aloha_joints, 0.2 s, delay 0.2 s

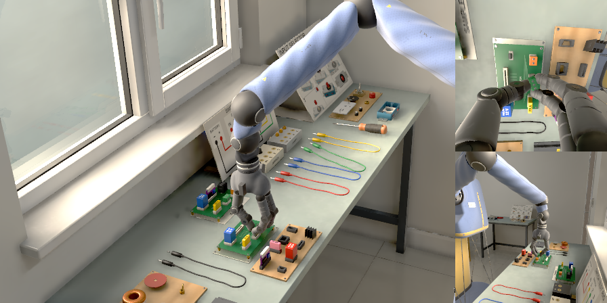R joints 111 28 -125 104 -63 15 -15, 746 -149 55, -6 0 -100, -100 3 6, 1, tips 0 -11 175, 15 16 178, -15 9 176. Torso joints 592. Camera 14 1255 1110, 44 -77 -46, -88 -47 -6
[1.939, 0.496, -2.177, 1.814, -1.106, 0.268, -0.269, 0.01, 0.000, -0.011, 0.175, 0.015, 0.016, 0.178, -0.015, 0.009, 0.176, 0.592]

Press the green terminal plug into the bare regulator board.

[1.923, 0.487, -2.157, 1.786, -1.142, 0.288, -0.054, 0.00, 0.000, 0.006, 0.167, 0.015, 0.000, 0.171, -0.015, 0.000, 0.172, 0.591]
